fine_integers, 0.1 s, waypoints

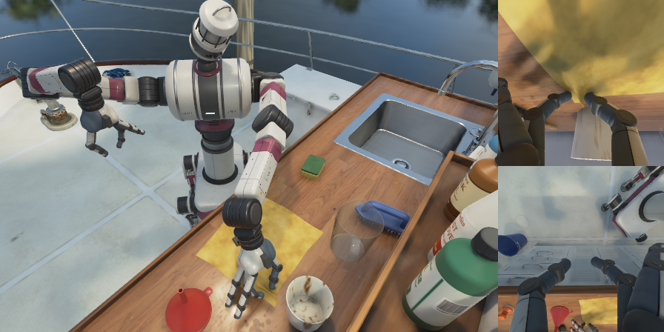R 461 -291 199, 0 0 -100, -76 65 0, 31, tips 0 -25 145, 23 100 131, 0 23 147, -23 100 131. L 845 152 18, 37 24 -90, -53 85 1, 19, tips 0 14 144, 23 -103 129, 0 -22 146, -23 -103 129. Camera 1166 85 762, -72 5 -69, 7 100 0
46141,-29069,19858,-13064,28565,44,3059,0,-2497,14457,2303,10040,13118,0,2333,14680,-2303,10040,13118,84466,15196,1779,-7364,25945,1853,1881,0,1442,14419,2303,-10308,12855,0,-2209,14627,-2303,-10285,12899

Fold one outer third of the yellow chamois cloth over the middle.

46230,-28947,19877,-13067,28568,38,3133,0,-2541,14468,2303,10245,12922,0,2369,14689,-2303,10245,12922,84326,15402,1271,-7449,26000,1914,1243,0,1109,14475,2303,-10234,12952,0,-1784,14686,-2303,-10242,12958
